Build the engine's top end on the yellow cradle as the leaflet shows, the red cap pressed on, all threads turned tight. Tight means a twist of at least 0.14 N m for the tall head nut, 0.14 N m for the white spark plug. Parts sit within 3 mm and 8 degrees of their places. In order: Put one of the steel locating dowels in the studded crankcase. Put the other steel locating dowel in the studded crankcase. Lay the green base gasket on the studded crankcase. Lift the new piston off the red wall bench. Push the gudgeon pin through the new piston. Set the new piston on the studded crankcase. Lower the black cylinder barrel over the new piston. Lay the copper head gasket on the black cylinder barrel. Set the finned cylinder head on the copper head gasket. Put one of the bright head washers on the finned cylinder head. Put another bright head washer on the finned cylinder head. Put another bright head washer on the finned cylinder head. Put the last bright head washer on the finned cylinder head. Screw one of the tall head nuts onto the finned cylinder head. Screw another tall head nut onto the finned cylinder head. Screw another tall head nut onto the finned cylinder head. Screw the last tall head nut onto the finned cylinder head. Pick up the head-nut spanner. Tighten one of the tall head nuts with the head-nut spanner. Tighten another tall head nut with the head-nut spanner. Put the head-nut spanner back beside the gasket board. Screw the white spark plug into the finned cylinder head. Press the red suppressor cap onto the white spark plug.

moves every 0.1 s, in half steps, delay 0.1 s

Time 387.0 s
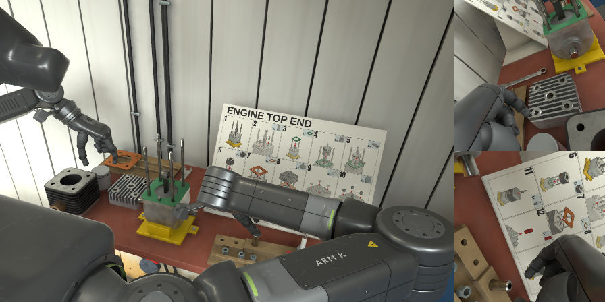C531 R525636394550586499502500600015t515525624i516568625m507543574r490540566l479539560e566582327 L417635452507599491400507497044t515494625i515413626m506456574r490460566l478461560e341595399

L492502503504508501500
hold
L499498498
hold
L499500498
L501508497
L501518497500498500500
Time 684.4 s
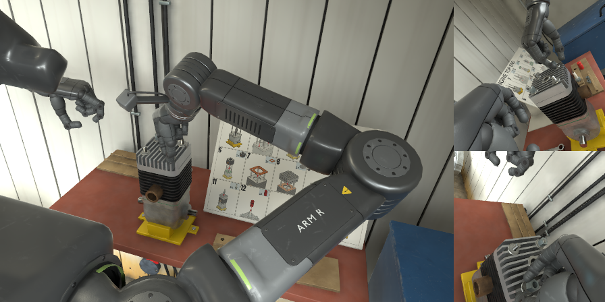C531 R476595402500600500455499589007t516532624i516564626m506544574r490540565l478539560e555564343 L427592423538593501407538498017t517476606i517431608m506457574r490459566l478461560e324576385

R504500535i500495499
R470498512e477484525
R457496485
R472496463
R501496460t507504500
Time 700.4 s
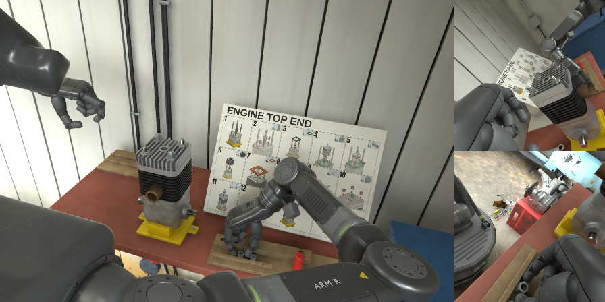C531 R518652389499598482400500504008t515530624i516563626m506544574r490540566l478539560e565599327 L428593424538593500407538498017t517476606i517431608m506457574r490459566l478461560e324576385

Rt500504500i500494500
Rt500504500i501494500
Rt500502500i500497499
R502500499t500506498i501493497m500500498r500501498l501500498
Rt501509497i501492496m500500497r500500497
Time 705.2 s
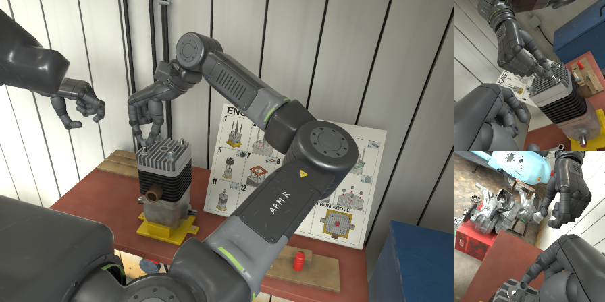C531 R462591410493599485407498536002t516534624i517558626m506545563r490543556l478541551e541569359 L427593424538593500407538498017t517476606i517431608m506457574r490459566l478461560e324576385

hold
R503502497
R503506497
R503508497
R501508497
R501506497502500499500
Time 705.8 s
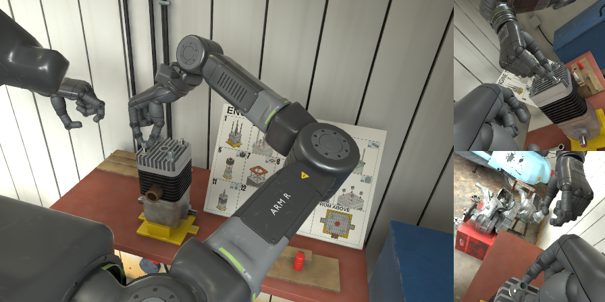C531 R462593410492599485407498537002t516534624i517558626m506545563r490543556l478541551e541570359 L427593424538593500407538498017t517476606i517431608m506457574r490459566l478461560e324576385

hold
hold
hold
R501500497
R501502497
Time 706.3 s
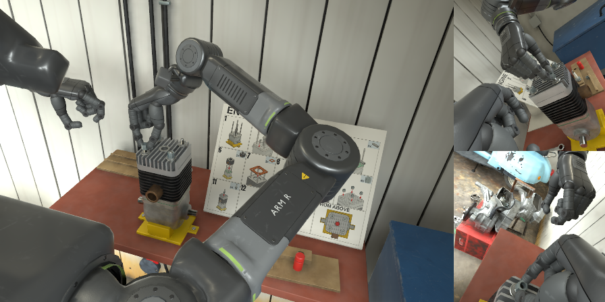C531 R462594410493599486407498536002t516534624i517558626m506545563r490543556l478541551e542570359 L427593424538593500407538498017t517476606i517431608m506457574r490459566l478461560e324576385

R501504497
R503504497500504500500
R503502497500516500500
R505500496500530500500
R504500494500538500500
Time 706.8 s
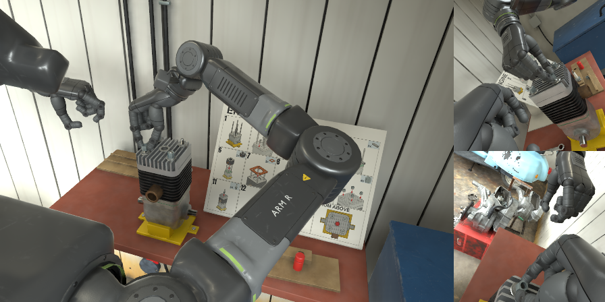C531 R462595410492599486410498544002t516535624i517558626m506545563r490543556l478541551e544570357 L427593424538593500407538498017t517476606i517431608m506457574r490459566l478461560e324576385

R504500494500540500500
R504500494500540500500e516474478
R504500494500542500500
R504500494500542500500t502507498i500490496
R504500494500540500500
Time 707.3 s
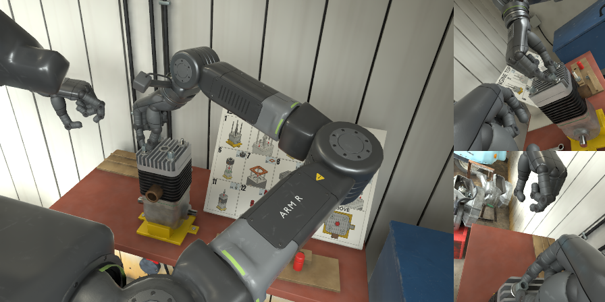C531 R462595410488599490429498570002t516535624i517558626m506545563r490543556l478541551e547565352 L427593424538593500407538498017t517476606i517431608m506457574r490459566l478461560e324576386

R502500495500540500500
R502498495500538500500t501505499i501492498
R503498497500524500500t500502500i500498500
Rt500499500i500501500
Ri500501500
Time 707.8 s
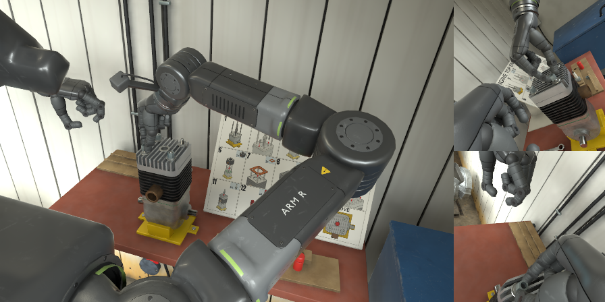C531 R463595410485599494455498589003t517534624i516559626m506545563r490543556l478541551e548559349 L427593424538593500407538498017t517476606i517431608m506457574r490459566l478461560e324576386

Rt500498500i500502500
Rt500498500i500502500
hold
R501498496i499503500m500499503r500498502l500499502
Rt499500500i499502499m500499504r500499504l500499503
R501498497i500501499m500499508r501497505l501497504
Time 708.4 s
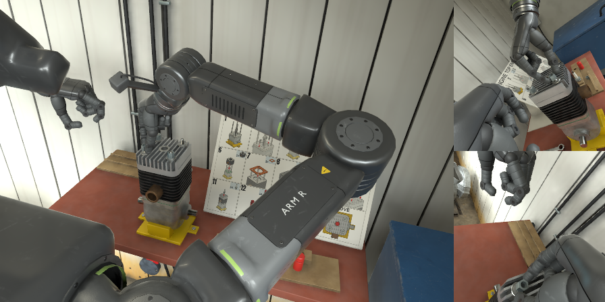C531 R463595410485599494455498589007t516531624i515563626m506544565r490541558l478541553e548559349 L427593424538593500407538498017t517476606i517431608m506457574r490459566l478461560e324576386

R501498497501502497500m500500505r500499506l501499505
R499500496503502490500t499500500m500500504r500500504
R494500496507500483500i500499500m500500502r500500504l500501503
R492500494508500480500m500500502l500500502
R493500492508500480500m500500502r500500502e480470505
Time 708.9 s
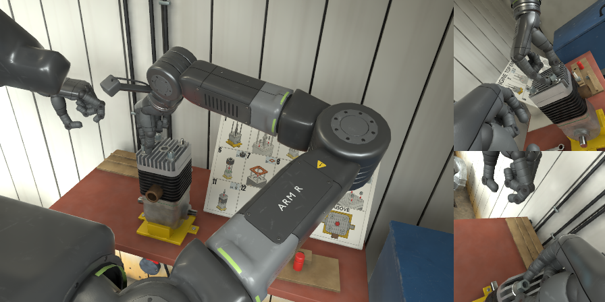C531 R462595410495600498455499590007t515531624i516563625m506544571r490540565l478540558e545556351 L427593424538593500407538498017t517476606i517431608m506457574r490459566l478461560e324576385

R491500480m500500502
R493498473m500500502r500500501l501500501
R515498488500500500500
R536498511
R528498531
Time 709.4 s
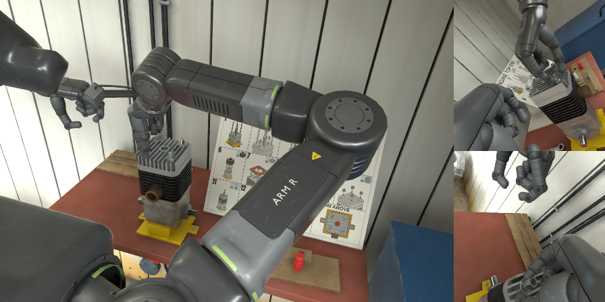C531 R463595408500600500455500589009t515531624i516567626m506544574r490540566l479539560e545554350 L427593424538593500407538498017t517476606i517431608m506457574r490459566l478461560e324576385

R503500533i499494499
R470498512
R457498485i500499500
R473496465i500501500e493484498
R501496461t505504500i500501500
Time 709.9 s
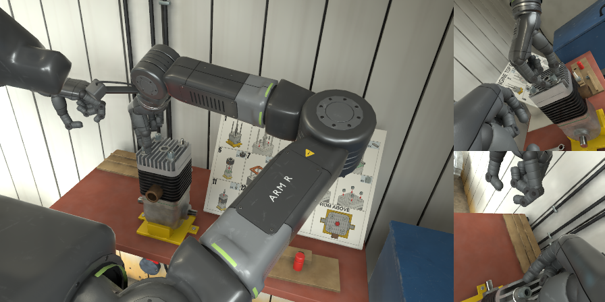C531 R459596409500600500455500589008t513529625i515562625m507544574r490540566l479539560e541553353 L427593424538593500407538498017t517476606i517431608m506457574r490459566l478461560e324576385

R535496484
R548500511
R530500532
R504500535i500494499
R468498511
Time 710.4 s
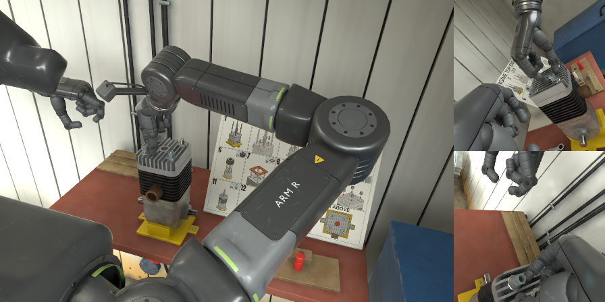C531 R464596412500600500455500590007t515531625i516563626m507544574r490540566l479539560e544555351 L428593424538593500407538498017t517476606i517431608m506457574r490459566l478461560e324576386

R456498483i500499500
R475496464
R501496461t505505499e511490483
R533498484
R546498510t500501500
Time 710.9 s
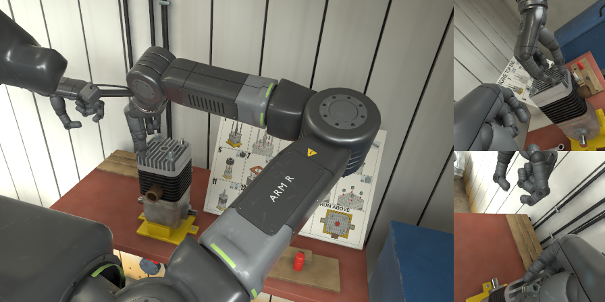C531 R461595406500600500455500589006t515532624i516563626m507544574r490540566l479539560e544553350 L427592424538593501407538498017t517476606i517431608m506457574r490459566l478461560e324576385

R529500530
R505500534
R470498512
R457498485
R473496465
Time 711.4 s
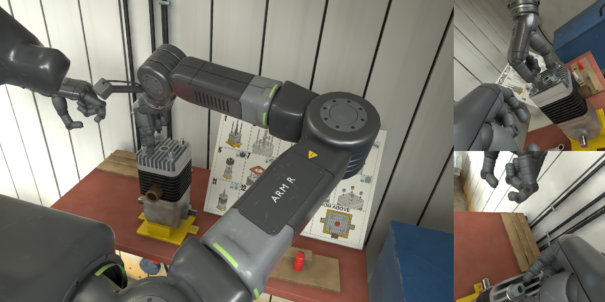C531 R461596412500600499456501590009t511529625i516562626m507544574r490540566l479539560e543554352 L428593424538593500407538498017t517476606i517431608m506457574r490459566l478461560e324576386

R496496459t506504499
R512498473
Rt501500500
hold
hold
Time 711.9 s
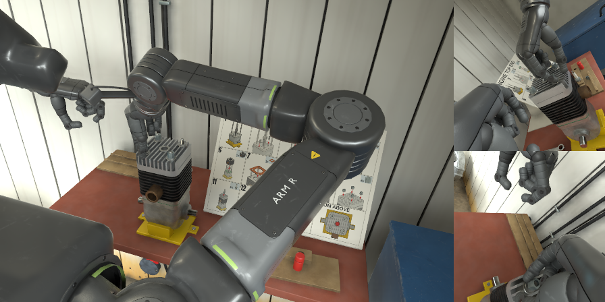C531 R460596406500600500455500590006t516531624i516562626m507544574r490540566l479539560e543553351 L427593424538593500407538498017t517476606i517431608m506457574r490459566l478461560e324576385

hold
hold
R523496507
R541498520e516506486
R531498534
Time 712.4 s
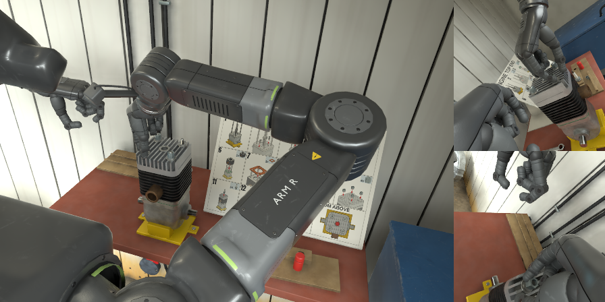C531 R461595406499600500455500589008t516531625i516564626m507544574r490540566l479539560e544553351 L427593424538593500407538498017t517476606i517431608m506457574r490459566l478461560e324576385

R508500535
R472498512t499500500
R454498484
R472496463
R501496460t505504499
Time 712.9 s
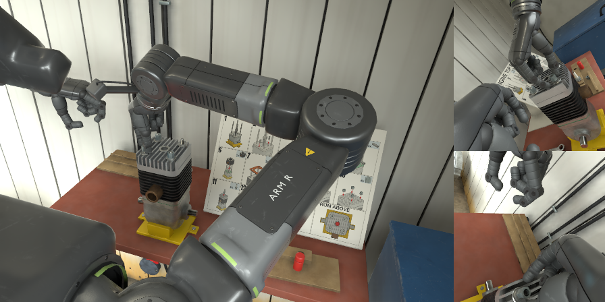C531 R459596409500600500455500589009t513529625i516562626m507544574r490540566l479539560e541553353 L427593424538593500407538498017t517476606i517431608m506457574r490459566l478461560e324576385

R533498484
R546498511
R530500532
R505500534
R470498512e471486521
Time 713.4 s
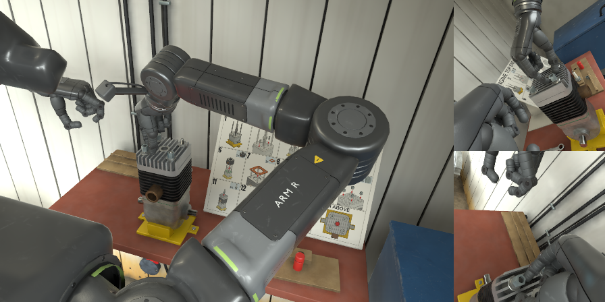C531 R464596411500600500455500590007t515531624i516563626m507544574r490540566l479539560e545555350 L427593424538593500407538498017t517476606i517431608m506457574r490459566l478461560e324576386

R457496485
R473496465t501501500
R501498460t506505500
R534498482t502503500
R546498511
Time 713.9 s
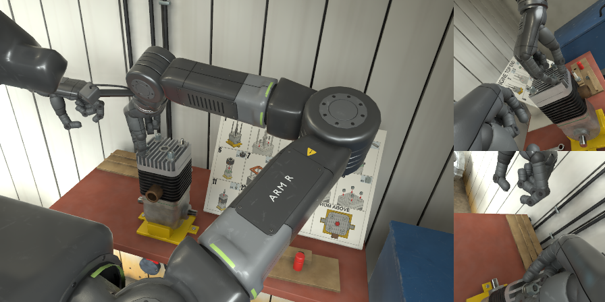C531 R460596406500600500455500589007t515531624i516562626m507544574r490540566l479539560e542552351 L427593424538593500407538498017t517476606i517431608m506457574r490459566l478461560e324576385

R530500532t499500500
R504500535
R470498510
R456498483
R475496464
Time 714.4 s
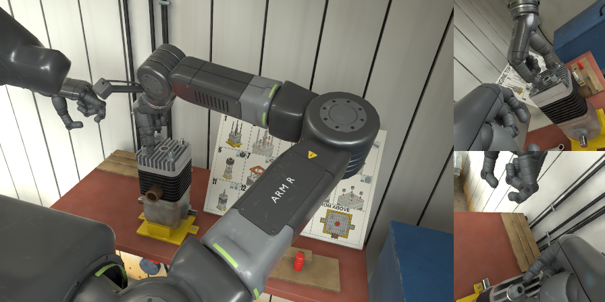C531 R460596411500600499456501590010t510528625i516562626m507544574r490540566l479539560e541553353 L428593424538593500407538498017t517476606i517431608m506457574r490459566l478461560e324576385

R501496461t506504500e513492483
R533498484e525498474
R546498510e525510481
R530500532
R505502534
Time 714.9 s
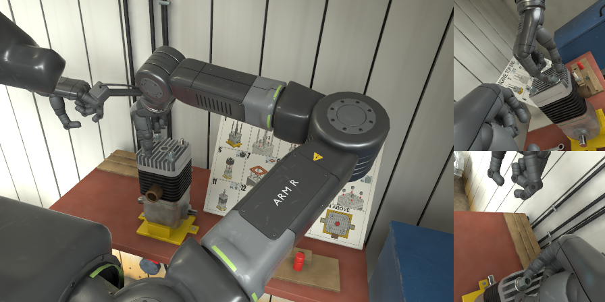C531 R464595409500600500455500589008t515531625i516566626m507544574r490540566l479539560e545553349 L427592424538593501407538498017t517476606i517431608m506457574r490459566l478461560e324576385

R470500512
R457496485
R473496465
R501496460t505505499
R532498483
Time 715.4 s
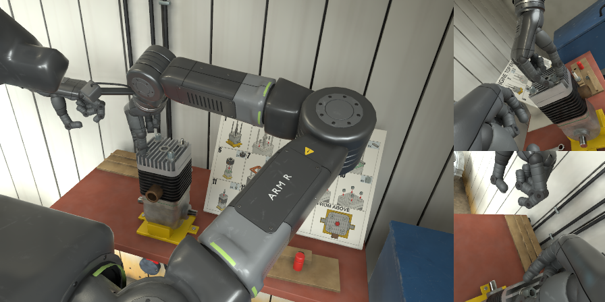C531 R459596408500600500455500590008t515530625i516562626m507544574r490540566l479539560e541553353 L427593424538593500407538498017t517476606i517431608m506457574r490459566l478461560e324576385

R546498511t500501500
R530498532
R505500534e486498513
R470498512t500499500
R457496485
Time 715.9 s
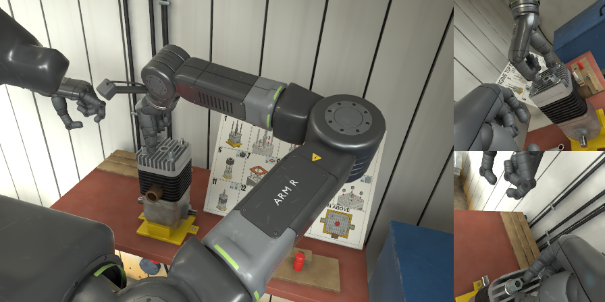C531 R463596412500600500455500590006t515532625i516562626m507544574r490540566l479539560e544554351 L428593424538593500407538498017t517476606i517431608m506457574r490459566l478461560e324576386

R473498465
R501498461t505505499
R534498482
R548498509t500501500
R529498530
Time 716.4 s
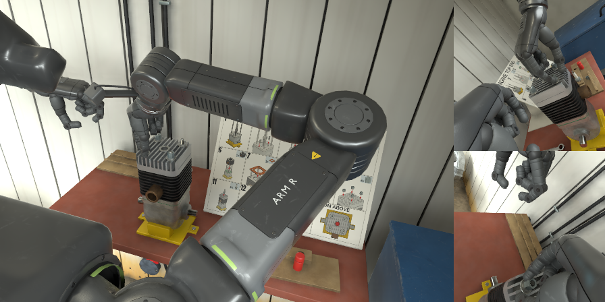C531 R462595407499600500455500589008t515532624i516566626m507544574r490540566l479539560e544553350 L427592423538593501407538498017t517476606i517431608m506457574r490459566l478461560e324576385

R504500535
R470498512e471486521
R456498488e470480517
R466496480
Rt506505499
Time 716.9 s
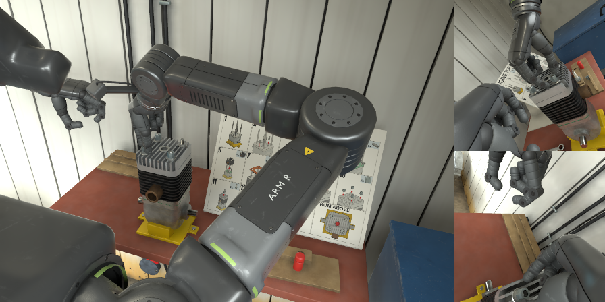C531 R458596410500600500455500590011t512527625i516562626m507544574r490540566l479539560e540552353 L428593424538593500407538498017t517476606i517431608m506457574r490459566l478461560e324576386

R497498497t504506499
Rt501502500
hold
Rt499499500
R506498487
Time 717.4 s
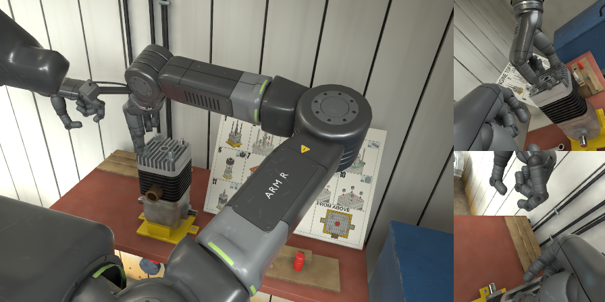C531 R458596410500600500455500590006t516532625i516562626m507544574r490540566l479539560e540552353 L427593424538593500407538498017t517476606i517431608m506457574r490459566l478461560e324576386

R514498472
R528496476
R544496498
R537498521
R519500536
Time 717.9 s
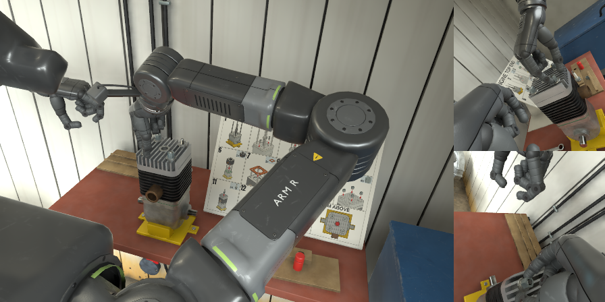C531 R464595409500600500455500589008t515531624i515565626m507544574r490540566l479539560e545554349 L427593424538593501407538498017t517476606i517431608m506457574r490459566l478461560e324576385

R485500524i500496499
R457498498i500499500
R461498473
R486496458
R519496470t505505500e520496478
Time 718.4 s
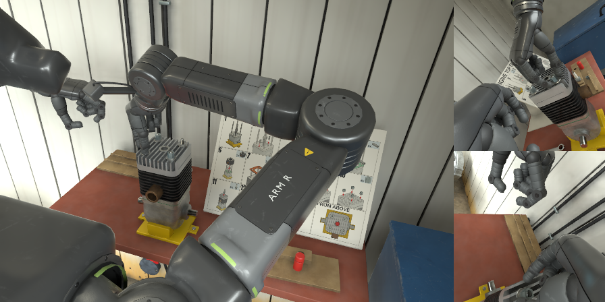C531 R459596409500600500455500590009t513529625i516562626m507544574r490540566l479539560e541553353 L427593424538593500407538498017t517476606i517431608m506457574r490459566l478461560e324576386

R546498497t502501500e528506476
R539498522t500501500e514510491
R519500538t499500500
R485500524i499496499
R459498497
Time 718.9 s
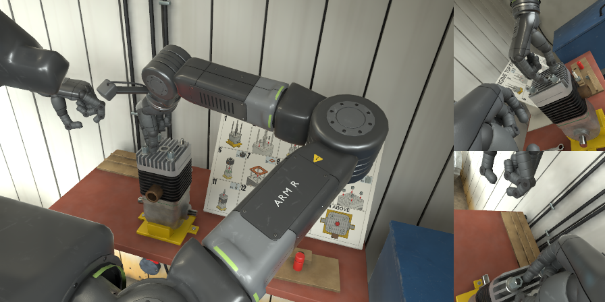C531 R463596412500600499455500590006t515532625i515562626m507544574r490540566l479539560e543554352 L428593424538593500407538498017t517476606i517431608m506457574r490459566l478461560e324576386

R463496473
R486496458t504503499i500501500
R518498473t504504499
R544498498
R539500520
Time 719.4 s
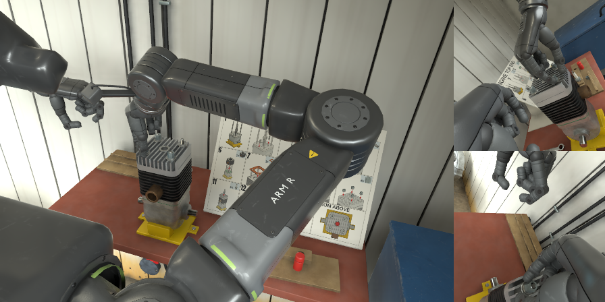C531 R462595407500600500455500589008t515532624i516566626m507544574r490540566l479539560e544554350 L427592423538593501407538498017t517476606i517431608m506457574r490459566l478461560e324576385

R519500536i499496499e494500506
R485498524i500496499e475490519
R459496497t499500500
R463498473
R486498460t504503500
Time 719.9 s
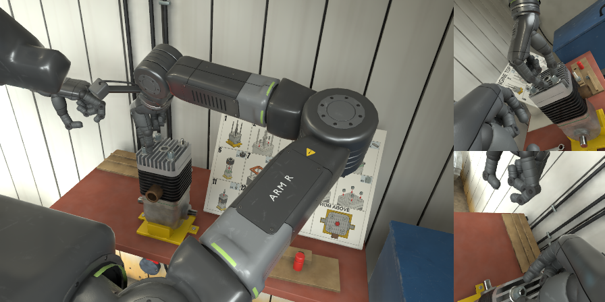C531 R460596411500600499456501590011t510527625i515562625m507544574r490540566l479539560e542553352 L428593424538593500407538498017t517476606i517431608m506457574r490459566l478461560e324576385

R518498473
R546498497
R539498520
R518500534
R483498523t499500500
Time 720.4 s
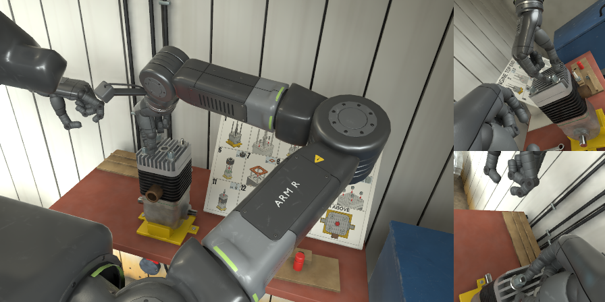C531 R465596410500600500455500590007t516532625i515563626m507544574r490540566l479539560e545554350 L427593424538593500407538498017t517476606i517431608m506457574r490459566l478461560e324576385

R457498498
R464498475
R488496460t505504499e504486488
R520496472
R543498496
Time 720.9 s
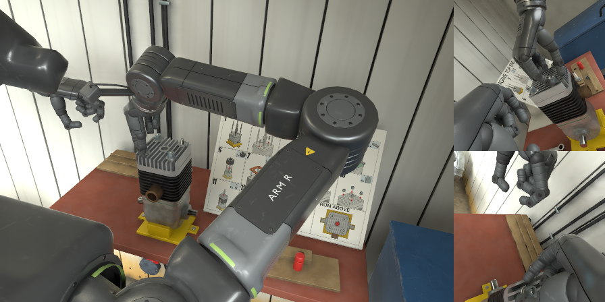C531 R459595407500600500455500589007t515531624i515562625m507544574r490540566l479539560e542552352 L427593424538593500407538498017t517476606i517431608m506457574r490459566l478461560e324576385

R539500520
R521502537t500499500
R485500524
R457498498
R466496480
